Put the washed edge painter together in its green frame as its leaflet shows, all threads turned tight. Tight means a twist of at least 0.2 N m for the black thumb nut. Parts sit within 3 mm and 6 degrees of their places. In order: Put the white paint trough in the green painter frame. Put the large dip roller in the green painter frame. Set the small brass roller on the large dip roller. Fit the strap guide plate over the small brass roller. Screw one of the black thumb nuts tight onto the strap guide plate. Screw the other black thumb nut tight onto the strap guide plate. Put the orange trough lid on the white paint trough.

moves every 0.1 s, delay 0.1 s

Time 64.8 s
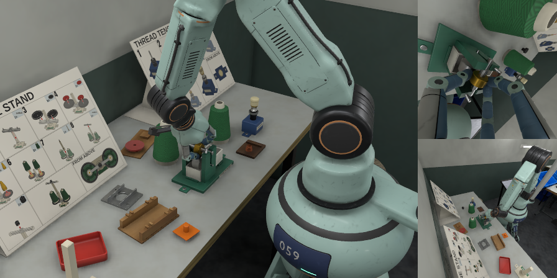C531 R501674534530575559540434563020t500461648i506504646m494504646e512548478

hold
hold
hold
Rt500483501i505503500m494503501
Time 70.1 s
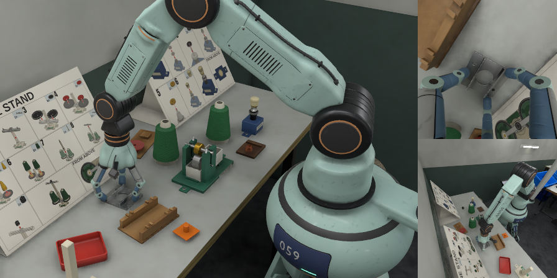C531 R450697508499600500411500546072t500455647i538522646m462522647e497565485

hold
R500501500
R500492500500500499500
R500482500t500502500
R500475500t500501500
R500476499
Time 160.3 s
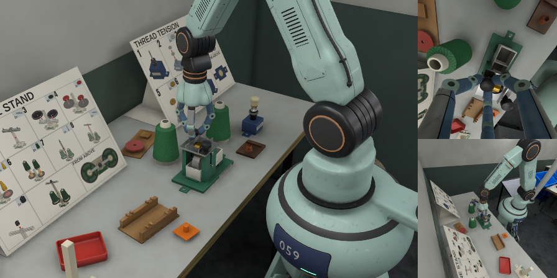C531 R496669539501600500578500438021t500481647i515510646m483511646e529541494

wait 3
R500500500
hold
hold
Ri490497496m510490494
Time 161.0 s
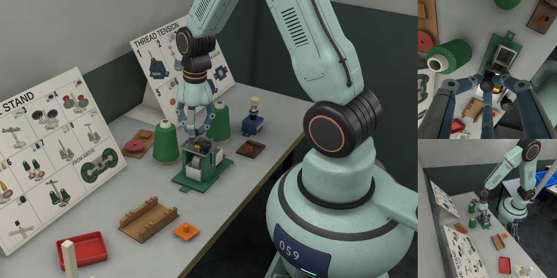C531 R496669539501600500578500438021t500482647i514510646m483511646e529541494

hold
R500500499t500504498i495499498m505495497
R499500498500499500500t500499500i500501500m500501500
R499500498500485500500t500498500i502502500m498502500
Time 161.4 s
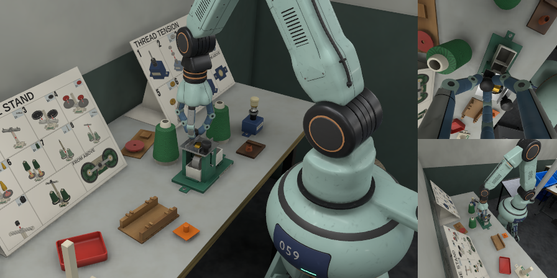C531 R496669539501600500579500438022t500481647i515510646m482510646e529541494

R500500500500463500500t500496500i503503500m496503500
R500500500500448500500t500496500i503502500
R500500500500444500500m499501500
R500500500501443500500i503500500m499500500
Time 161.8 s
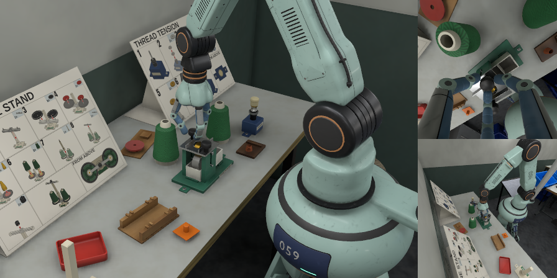C531 R496669539501600500600499502031t500476647i518513647m479513646e529541494

R500500500501444500500i503500500
R500500500500443500500
R500500500500443500500
R500500500500443500500
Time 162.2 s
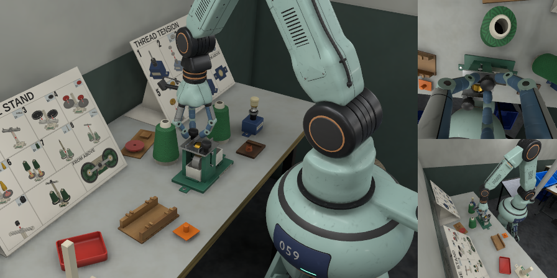C531 R496669539500600500564500576033t500476647i521513647m479513646e529541494

R500500500500444500500
R500500500500443500500
R500500500501443500500
R500500500501443500500
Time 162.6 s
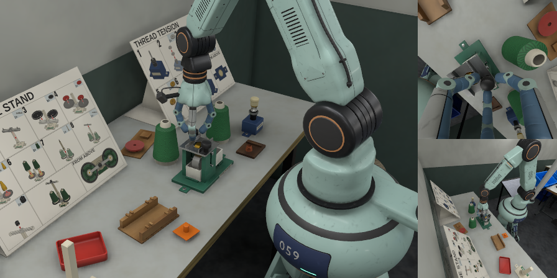C531 R496669539500600500485500599033t500476647i521513647m479513646e529541494

R500500500500443499500
R500500500500443499500
R500500500500444500500
R500500500500443500500
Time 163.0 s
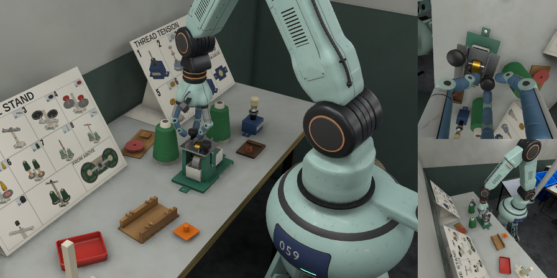C531 R496669539501600500416501554033t500476647i521513647m479513646e529541494

R500500500501444500500
R500500500501444500500
R500500500500443500500
R500500500500443499500
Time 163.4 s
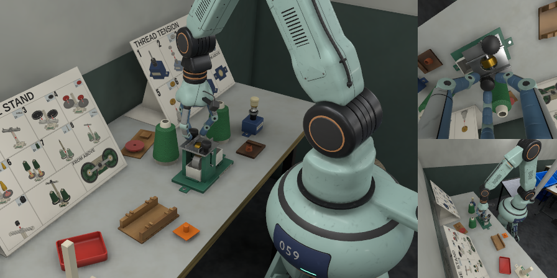C531 R496669539500600500404500472033t500476647i521513647m479513646e529541494

R500500500501443499500
R500500499500443500500
R500500499500444500500
R500500500501444500500
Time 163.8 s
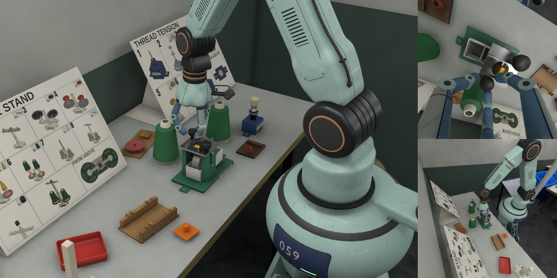C531 R496669538501600500458500409033t500476647i521513647m479513646e529541494

R500500500501443500500
R500500500500458500500
R500500500500482500500
hold
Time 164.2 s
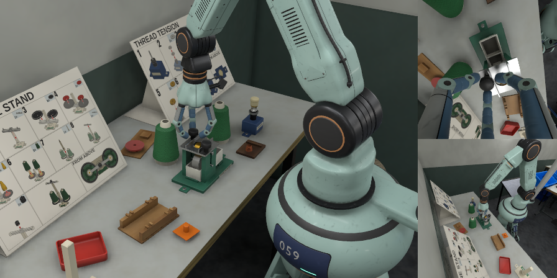C531 R496669538500600500516500401033t500476647i521513647m479513646e529541494

hold
Rt500506500i496497500m504498500
hold
Rt500506500i496497500m504498500
R500500500500504500500t500500499i496497500m504497500
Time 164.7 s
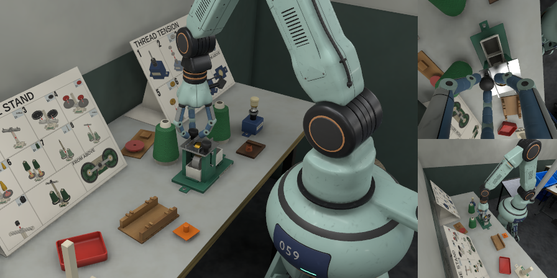C531 R496669538500600500516500401026t500479647i518511647m482511646e529541494

R500500500500523500500i496497500m504497500
R500500500500542500500t500505498i496498498m503498499
R500500500499551500500t500512496i490495495m509494495
R500500500499552500500t500517493i483492490m516489490
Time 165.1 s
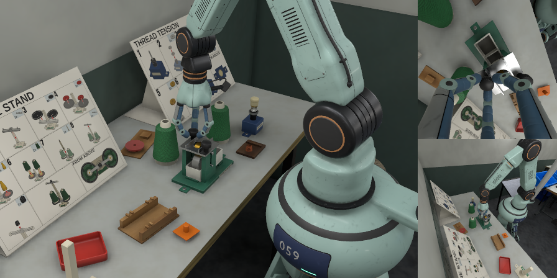C531 R496669538501600501474501404023t500480647i516508647m483511647e529541494

R500500500500553500500t500517492i482491489m517488488
R500500500500552500500t500516493m517487489
R500500500500552500500
R500500500499553501500
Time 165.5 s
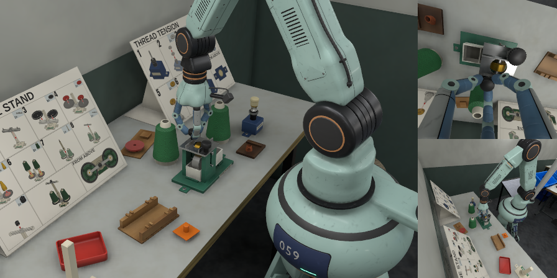C531 R496670538501600500413501451020t500482646i516509646m484511646e529541494

R500500500499553501500t500515493i482491489
R500500500500553500500
R500499500500552500500
R500499500500552501500
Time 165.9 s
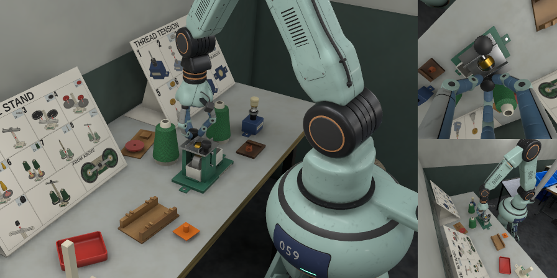C531 R496670538501600500404501527020t500482646i515509646m484511646e529541494

R500499500500553501500
R500499500500553500500m516486489
R500499500499553500500
R501499500500553501500
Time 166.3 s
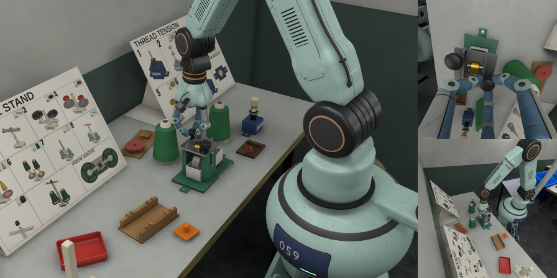C531 R496670538501600500452500588020t500482646i515509646m484511646e529541494

R501499500500553501500
R499499500500553501500i479491489m513486490
R495499501500553501500i475492488m508488493
R496500501500481500500i472490488m510494494
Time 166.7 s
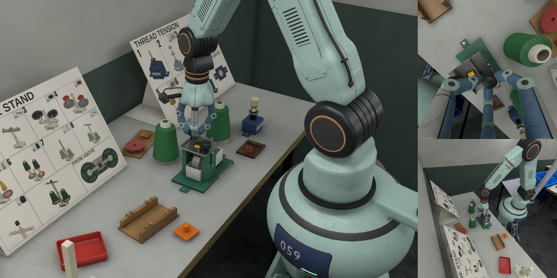C531 R498670538502600499527500596020t500483646i527508647m492503641e529541494

hold
R497501502500478500500i473488488
Ri480483489m514504495
Ri482481489m515505495
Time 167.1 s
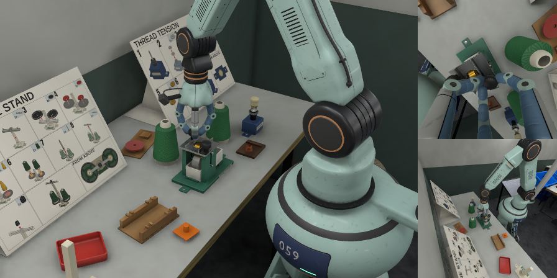C531 R497669538502600500501500600018t500486645i520513648m488497641e529541494

R500500500i482480488
hold
Rt499512494i481479488m515505495
hold
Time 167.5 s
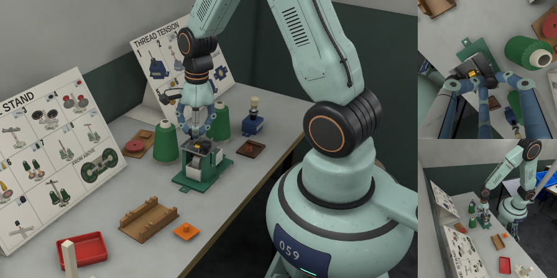C531 R497669538501600500501500600018t500486645i522512648m489498641e529541493

R500500500500500500500
hold
Rt499511494i479481487m515504494
hold
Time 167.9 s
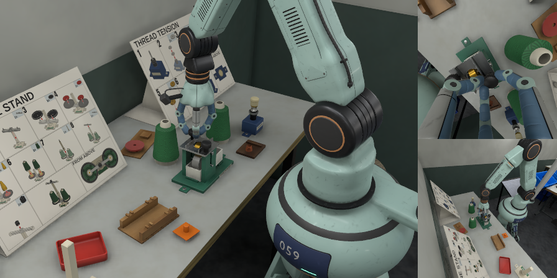C531 R498669538501600500502500600018t500486645i525509648m490499641e530540493

Rt499508496i483487492m510501496
Rt500502499i495496498m503500499
Rt500499500i500501500m499500500
Rt500497500i502502500m497502500
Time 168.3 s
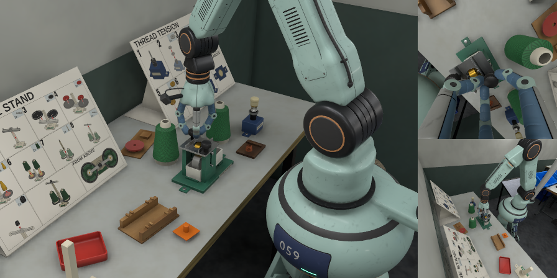C531 R498669538501600500502500600019t500486646i526509648m490499641e530540493

Rt500493500i503503500m495504501
Rt500488500i503505498m489510503
Ri499504499m487513505
Rt500494501i496502499m491511504
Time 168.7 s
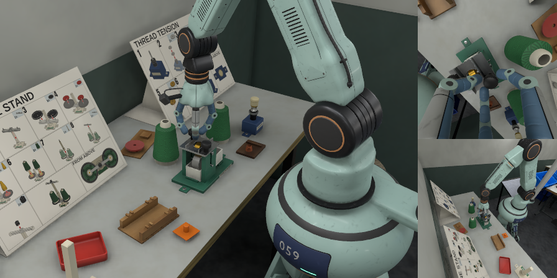C531 R497669538501600500501500600033t500476646i529513648m482505643e529541493

Rm496506503
Rm500502501
R499500500
R496501502
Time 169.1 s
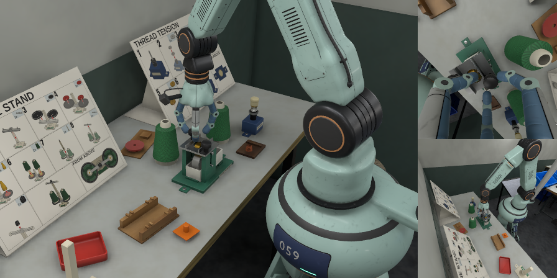C531 R497669538501600500501500600040t500473647i525514647m476513647e529541493

R494501504
hold
R499500501
R499500501
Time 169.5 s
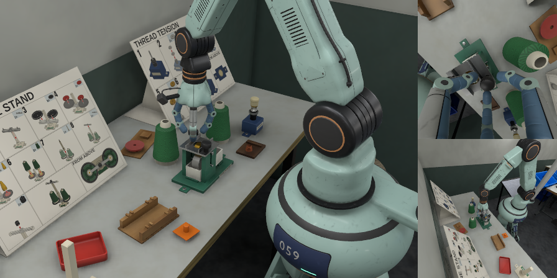C531 R496670539501600500501500600040t500472647i525514647m476513647e528541494

hold
Rt500506499i495497499m504498500
hold
Rt500506500i495497500m504498500
R499500501500501500500t500507499i496498500m504498500
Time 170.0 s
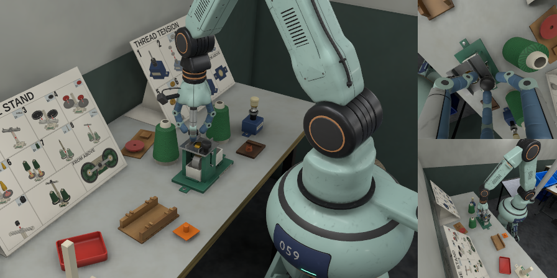C531 R496670539501600500501500600034t500472647i521512646m479512647e528541494

Rt500507499i496498500m504498500
Rt500508499i495498500m501500500
R499501501500506500500t500509499i499500500
R499501501500524500500t500509498m500500499
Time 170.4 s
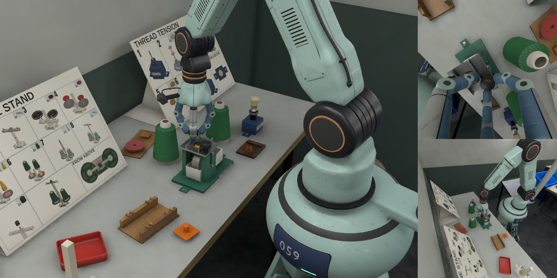C531 R496669538502600499502501600031t500474648i519510647m480512647e528541494

R498501502501541501500t500510498
R495501504502549501500t500511498
R496501503500484500500i494499498
Rt500511498
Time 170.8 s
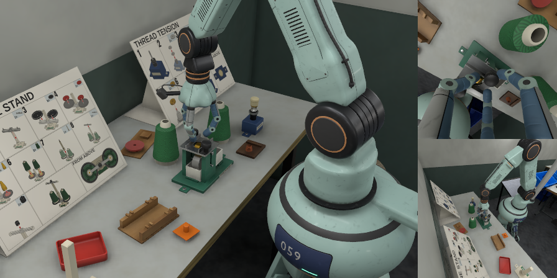C531 R499669537503600498546500589036t500477649i530513649m481511646e529541494

Rt500511498i494497498
Rt500510498
R497500501501502501500t500512497
R499501501500500500500t500513497
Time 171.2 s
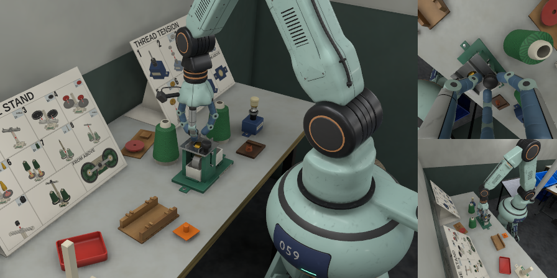C531 R498670538503600498518502598030t500481650i523515648m480511646e528541494

hold
Rt500512497
Rt500509495i494494497m502498499
Rt500510495i492493497m504498499
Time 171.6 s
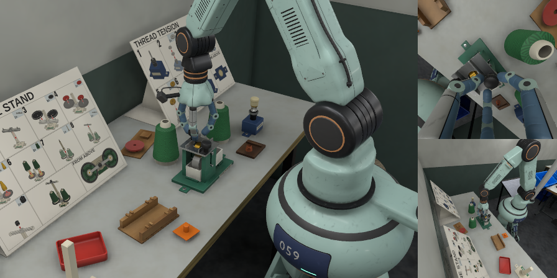C531 R498670537504600497517502599027t500485650i524516648m481511646e529541494

Rt500505498i496497499m502499500
R497500502501501501500t500500501i500500501m499501501
R495500503t500498500i502501500m495503500
R493500504t500496500i504502500m494504500
R491501504t500487498i507504499m491505500
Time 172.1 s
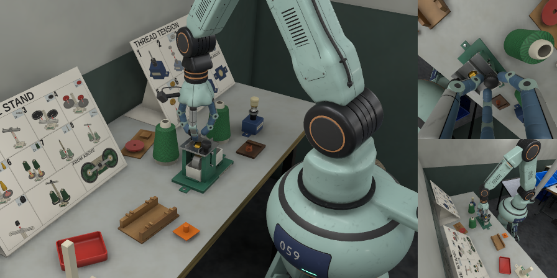C531 R498669538503600497517502598030t500483650i524516649m480511646e528542495

R491500504t500487497i503501499m496502501
Rt500489496i498497499m500500501
Rt500496496i493494499m504498500
Rt500501497
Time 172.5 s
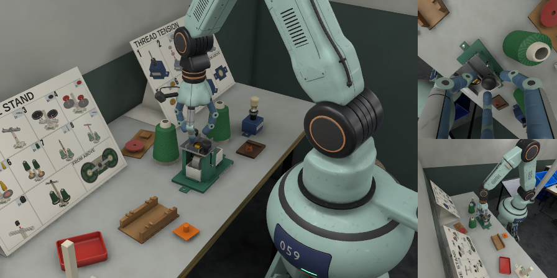C531 R497670538504600497517502599045t500468647i527517648m476514647e528542495

Rt500502498m503498500
Rt500502501i495497500m504497500
Ri495497500m500499500
R501500500500501500500i495497500
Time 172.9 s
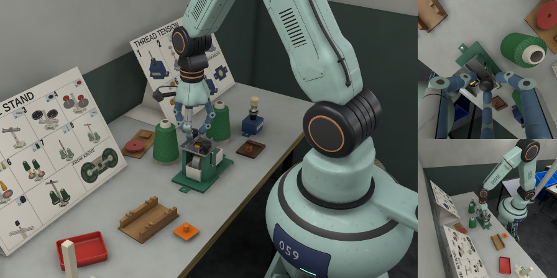C531 R495669539503600498518501598037t500470645i521512647m478513647e528542495

Rt500503501i495497500
R500500500500501500500t500504501i495497500m500501500
R500500500500503500500t500504500i495497499m500501500
R500500500501519500500t500505500i499499499
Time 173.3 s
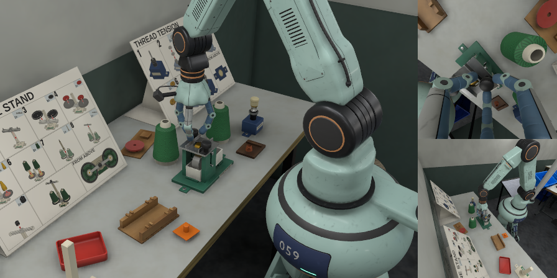C531 R495669539503600498519501598031t500473647i516509648m478512647e528542495

R500501499501540500500t500506500
R501500499501551499500
R501500500500554499500t500505500
R500500500500554499500t500506500
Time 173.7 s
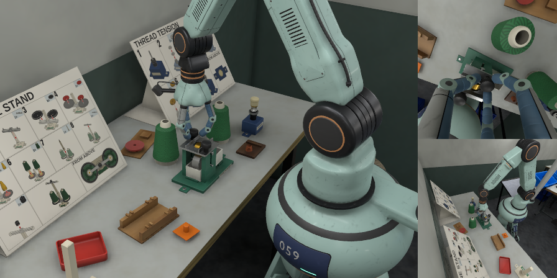C531 R495669539503600499571499571027t500479647i517509647m478513647e528542495

R500500500501554499500t500506500
R500500500501554499500t500502499i495499498m503498499
R501500500501554499500t500507496i488495495m510494496
R501500499501554499500t500512493i480492490m517490492
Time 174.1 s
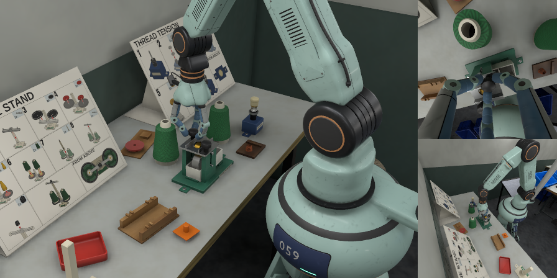C531 R495670539502600498600497496024t500483647i518508647m480512646e528542495

R501500499501553499500t500514493i478491488m517490491
R500500499500536499500i478492488
R500499499500515500500t500513493i477493488
Ri477495489m513488492
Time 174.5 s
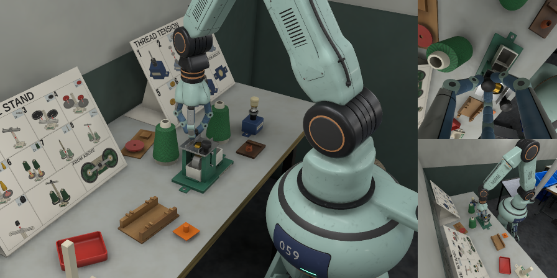C531 R495670539503600498579497439021t500484646i518505646m484512645e528542495

Ri477496489
Rt500511494i480496490m511490493
Rt500505498i491499497m505496498
R500499499500498500500t500499500i501500500m500501500
R498499500500483501500t500497500i502502500m498502500
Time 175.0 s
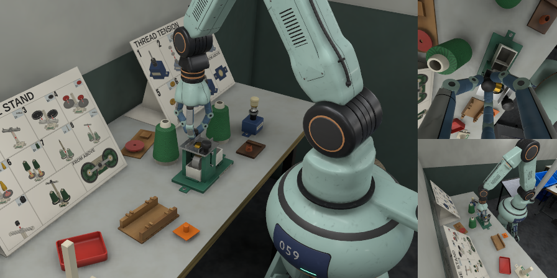C531 R495670539502600499579497439022t500483646i519505647m483513646e528542495

R497500501501463501500t500496500i504503500m496502500
R497500502501452501500
R499500501500449501500
R500500500500450501500
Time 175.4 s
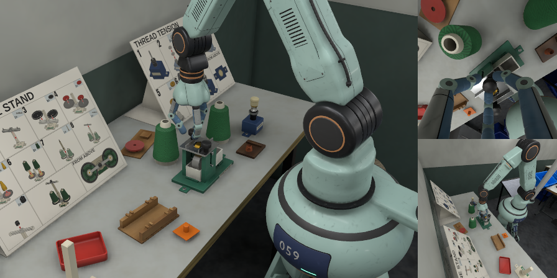C531 R494670539501600500600498499031t500479646i522507647m479515646e528542495

R501499500500450500500
R501499500500449500500
R500500500500449500500
R500500499500449500500
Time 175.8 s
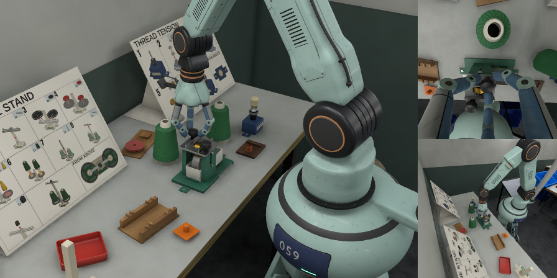C531 R495669539501600500573499568031t500479646i523508647m479515646e528542494

R501500499499450500500
R501500500499466500500t500498500i500502500m501499500
Ri499503500m501498500
R500500500500498500500t500497500i499504500m500498501
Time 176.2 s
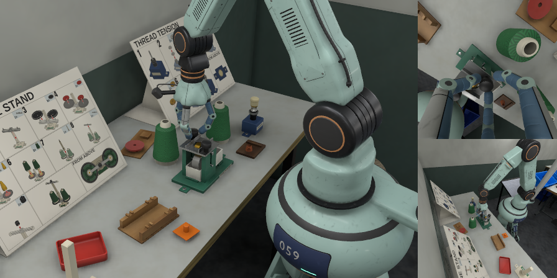C531 R495669539502600499532500595032t500477646i522509647m480514646e528542495

Rm500498501
Rt500503500i496500500m501498501
Ri495498500m503497500
Rt500504500i495498500m504497500
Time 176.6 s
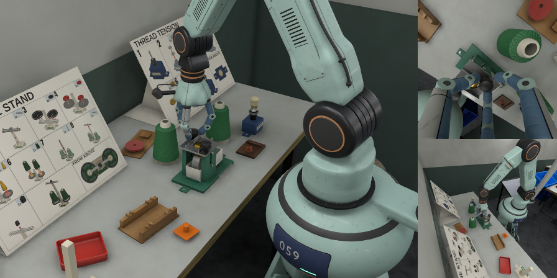C531 R495669539502600499532500595029t500478646i519511647m480512647e528542494

Rt500504500i495498500m500499500
R499500500500501500500t500504501i495498500
Rt500499500i495497500
R500501500500502500500i495497500
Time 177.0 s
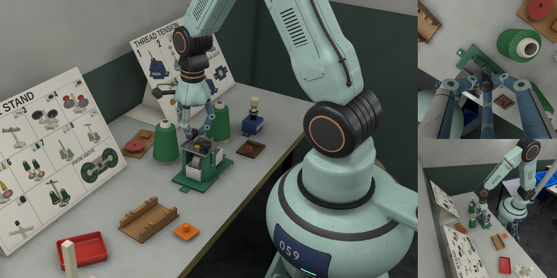C531 R495669539502600499533500594024t500481647i514509647m479512647e528542494

R500501500500518500500t500504498i497498498m504497498
R500501500500537500500t500511496i490494494m512493495
R500500500500547500500t500516494i484491489m518489491
R500500500500550500500t500516493i481491488m520486489
